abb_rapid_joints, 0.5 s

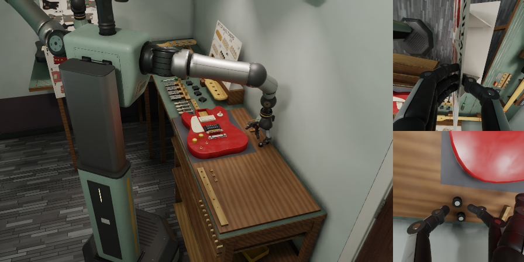R joints 73 79 -107 77 -55 5 42, 394 -620 58, 1 2 -100, 68 73 2, 34, tips 0 -27 145, 23 102 129, 0 25 146, -23 101 131. L joints 158 62 -147 118 -84 22 -3, 434 413 402, 6 5 -100, 72 69 8, 0, tips 0 9 144, 23 -6 146, 0 -6 146, -23 -6 146. Torso joints 865. Base. Camera -1059 -747 1122, 77 26 -59, 33 -94 2
T_ROB_R: MoveAbsJ [72.9,79.4,-107.4,76.9,-55.2,5.2,42.2], vmax, fine, tool0;
T_ROB_R: g_MoveTo 33.9;
T_ROB_R: Set_thumb [0.0,-26.7,144.8];
T_ROB_R: Set_index [23.0,101.9,129.4];
T_ROB_R: Set_middle [0.0,25.0,146.5];
T_ROB_R: Set_ring [-23.0,100.5,131.1];
T_ROB_L: MoveAbsJ [158.0,62.2,-146.9,118.2,-84.1,22.0,-3.1], vmax, fine, tool0;
T_ROB_L: g_MoveTo 0.0;
T_ROB_L: Set_thumb [0.0,9.0,143.8];
T_ROB_L: Set_index [23.0,-6.4,145.7];
T_ROB_L: Set_middle [0.0,-6.1,145.6];
T_ROB_L: Set_ring [-23.0,-6.0,145.6];
Set_torso [865.4];
Set_base [0.0,0.0,0.0];

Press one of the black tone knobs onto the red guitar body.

T_ROB_R: MoveAbsJ [69.0,76.6,-108.2,73.4,-50.8,6.6,42.5], vmax, fine, tool0;
T_ROB_R: g_MoveTo 34.1;
T_ROB_R: Set_thumb [0.0,-26.2,145.3];
T_ROB_R: Set_index [23.0,102.2,129.2];
T_ROB_R: Set_middle [0.0,25.1,146.4];
T_ROB_R: Set_ring [-23.0,103.0,128.7];
T_ROB_L: MoveAbsJ [158.2,62.3,-146.8,118.3,-84.2,21.9,-3.0], vmax, fine, tool0;
T_ROB_L: Set_thumb [0.0,-12.7,130.9];
T_ROB_L: Set_index [23.0,6.8,139.5];
T_ROB_L: Set_middle [0.0,7.9,138.6];
T_ROB_L: Set_ring [-23.0,7.2,139.4];
Set_base [-0.1,-0.1,0.0];
